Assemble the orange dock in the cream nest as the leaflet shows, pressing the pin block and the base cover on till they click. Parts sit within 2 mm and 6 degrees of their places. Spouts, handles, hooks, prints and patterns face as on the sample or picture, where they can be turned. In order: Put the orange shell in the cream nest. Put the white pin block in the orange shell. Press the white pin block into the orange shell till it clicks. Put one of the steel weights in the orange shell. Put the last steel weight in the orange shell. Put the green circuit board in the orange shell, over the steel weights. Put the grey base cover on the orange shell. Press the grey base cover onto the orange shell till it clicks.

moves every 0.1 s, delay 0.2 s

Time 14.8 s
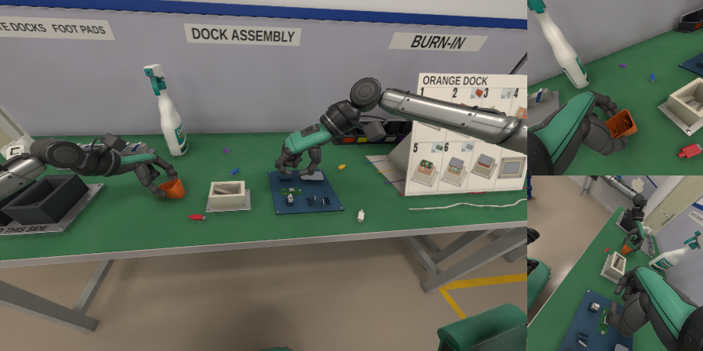C540 R522570339496600500400496502006t518532606i518562608m506543574r490540566l479539560e609527287 L433589346542591496491500400043t515482625i524425626m506425625r490460566l478461560e381556244 E486533

Lt500496499i500502499m500501499
Lt500493499i500502499m500501499r500500497l500500497
Ll501500497
Li500503500m500502500r500500497
Lt501494499m500503499r500500497l501499498
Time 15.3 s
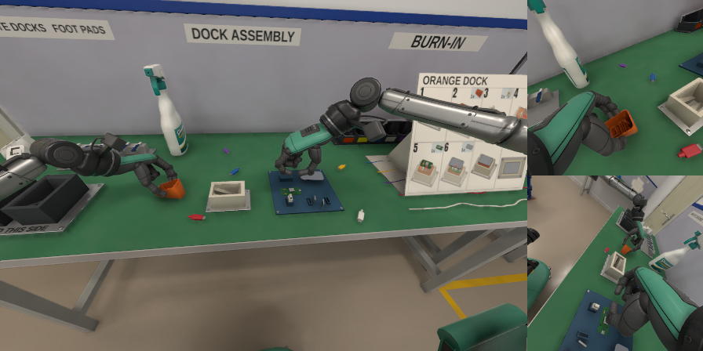C540 R522570339496600500400496502006t518532606i518562608m506543574r490540566l479539560e609527287 L433589346542591496491500400039t515482624i524428625m506428625r490460565l478461559e381556244 E486533

Ll500500498
Lr500499497l500500498
L500499500
L500492500i499503499l500499499
L500485500
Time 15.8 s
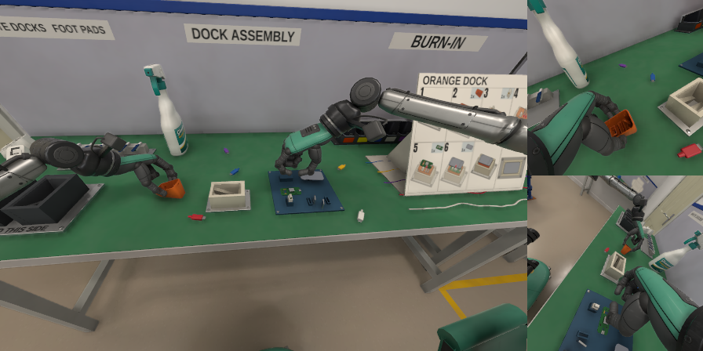C540 R522570339496600500400496502006t518532606i518562608m506543574r490540566l479539560e609527287 L433589346542591496491500400038t515480624i524428626m506428625r490460561l479460555e381556244 E486533

L500477500
L501473500
L502468500
L506467499500500501500
L522475497500498506500
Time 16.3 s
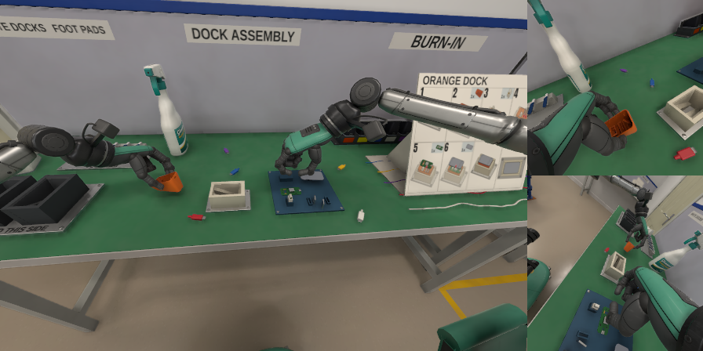C540 R522570339496600500400496502006t518532606i518562608m506543574r490540566l479539560e609527287 L433581346542591497491500400038t515480624i523428625m506428625r490459560l478460554e381554245 E486533

L541486495500496511500e508489520
L554495494499494514500
L557498493500494515500
L557500493500494515500
L556500493500494515500
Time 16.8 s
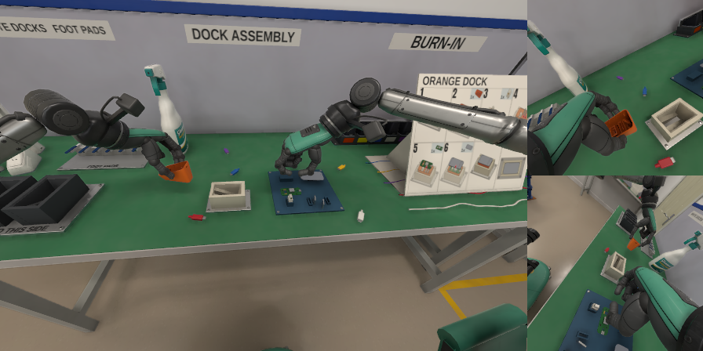C540 R522570340496600500400496502006t518532606i518562608m506543574r490540566l479539560e609527287 L446571345531595498496499400038t515480624i523428625m506428625r490459560l478460554e384549253 E486533

L553500494499494515500
L549501494500495513500
L537500496500497510500e532489528
L525500497500498507500e522491518
L512499499
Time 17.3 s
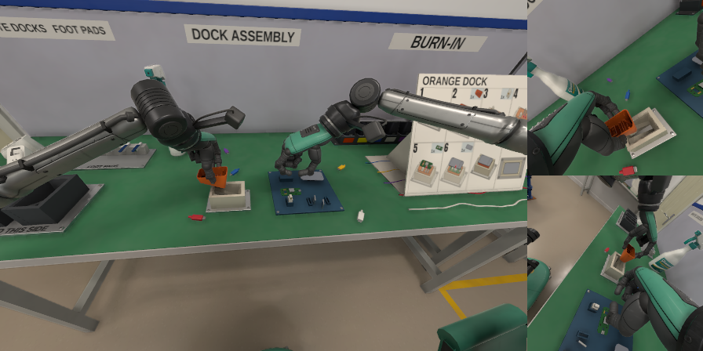C540 R522570339496600500400496502006t518532606i518562608m506543574r490540566l479539560e609527287 L472571341506600500506499400038t515480624i523428625m506428625r490459560l478460554e400546273 E486533

L504500499
hold
L499500499500500500500
hold
L500504500
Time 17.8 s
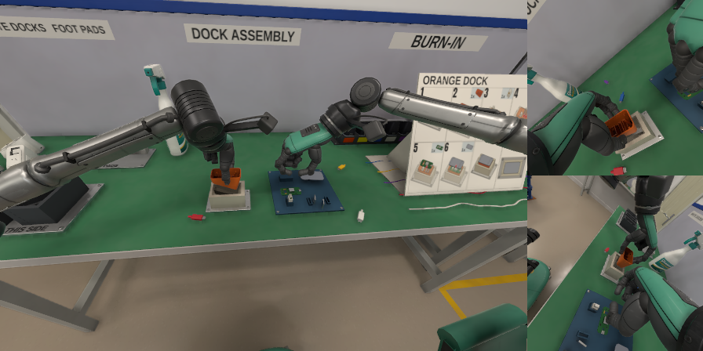C540 R522570339496600500400496502006t518532606i518562608m506543574r490540566l479539560e609527286 L479571340500600500508500400038t515480624i523428625m506428625r490459560l478460554e406544277 E486533

L500510499501501500500
L499516499502501499500
L499517499
L500517500
L500516500
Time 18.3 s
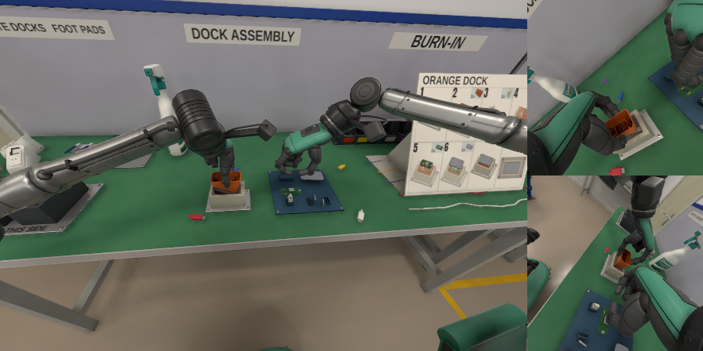C540 R522570339496600500400496502006t518532606i518562608m506543574r490540566l479539560e609527286 L479575340500600501508501400038t515480624i523428625m506428625r490459560l478460554e405546277 E486533

L500512500
L500506499
hold
hold
hold
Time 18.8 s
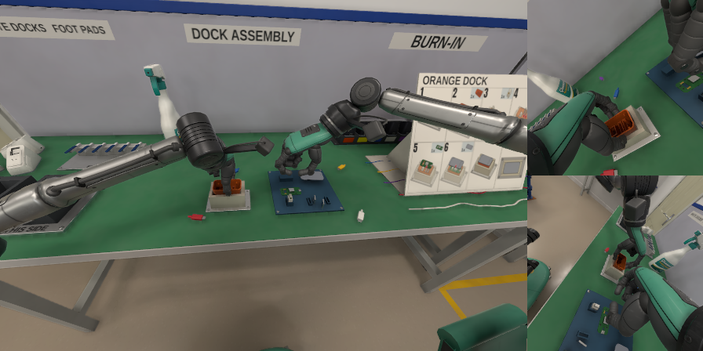C540 R522570339496600500400496502006t518532606i518562608m506543574r490540566l479539560e609527287 L479581340501600502507502400038t515480624i523428625m506428625r490459560l478460554e404549276 E486533

Lt500498500i500502500m500501500
Lt501500500i500501500m500501500
Lt500501500i500499500m500499500
Lt500502500i500498500m500498500
Lt500503500i500497500m500497500
Lt500504500i500497500m500497500
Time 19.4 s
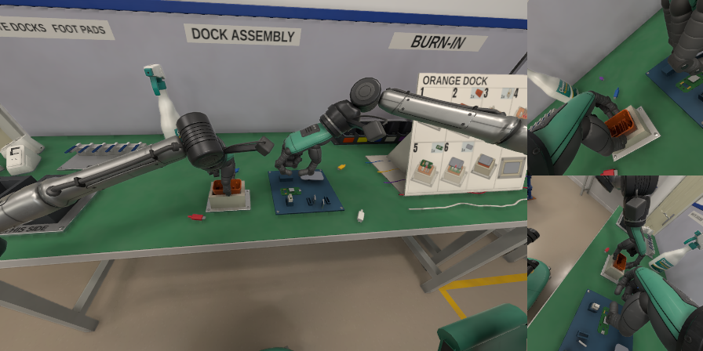C540 R522570339496600500400496502006t518532606i518562608m506543574r490540566l479539560e609527287 L479581340501600502507502400039t515481624i524427625m506427625r490459560l478460554e404549275 E486533

Lt500507501i500495500m500495500r500500502l500500502
Lt500508501r500501503
Lt500504500i500497500m500495500r500502503l500500503
Lt500501500r500501503
Lt500499500i500499500m500499500
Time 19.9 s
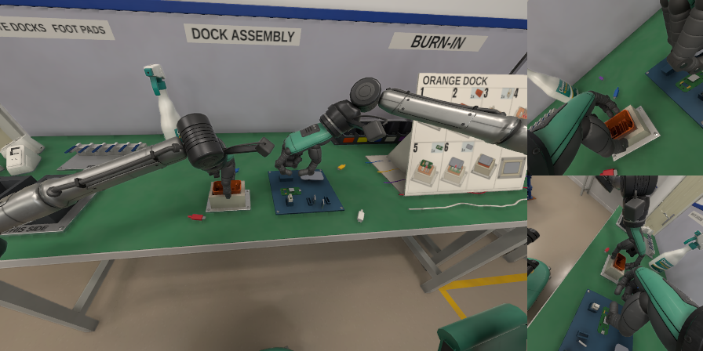C540 R522570339496600500400496502006t518532606i518562608m506543574r490540566l479539560e609527287 L479581340501600502507502400052t515488625i524421625m506421625r490460562l478460556e404549275 E486533

Lr500500502l500500501
Lt500499500r500500502
hold
Lr500499501l501501502
R500501500 L500499500
R499507499 L500492500l500501501
R499516499 L498485499500501500500
R499527499 L491481494502504499500
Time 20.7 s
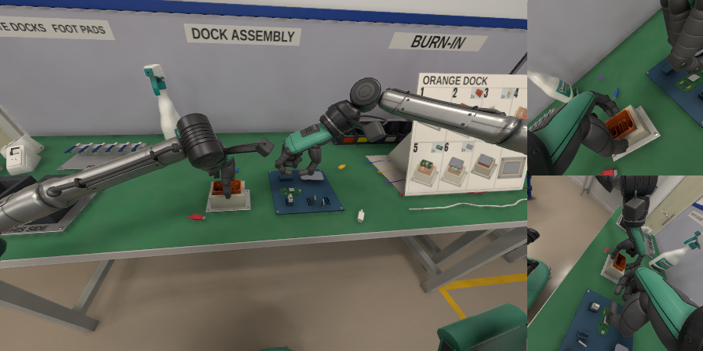C540 R522570339496600500400496502006t518532606i518562608m506543574r490540566l479539560e609527287 L479581340501600502507502400053t515487624i524420625m506419625r490460566l479461559e404549275 E486533

R499533499501499500500 L481482488504507497500e473495480
R498530498 L471489482506511495500l501500500e460499465
R498521499 L464495478507514494500
R498511499 L461500475508515494500
L461501475508516494500
